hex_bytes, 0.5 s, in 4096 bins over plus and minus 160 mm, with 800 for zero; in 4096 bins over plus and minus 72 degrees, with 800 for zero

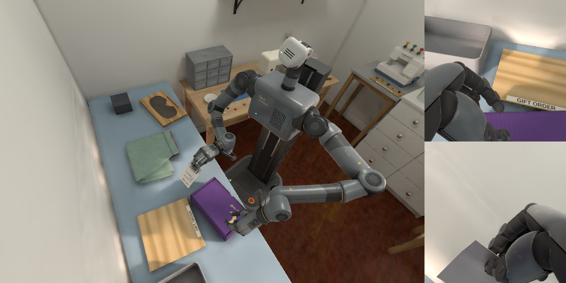R -22 868 536, -68 51 -52, -35 -85 -39, 0, tips 17 42 122, 24 55 124, 6 55 123, -14 43 56. L 137 909 310, -46 77 45, 60 -11 79, 11, tips 17 -27 123, 25 -65 125, 6 -44 75, -13 -40 67. Base. Camera 1046, 5 78 62, 100 -6 0

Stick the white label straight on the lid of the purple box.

DCF7C377B7D48367C8FFF800800800800800800800800800800800800800800800800800800E26800800800800800800800800800800800800800800800
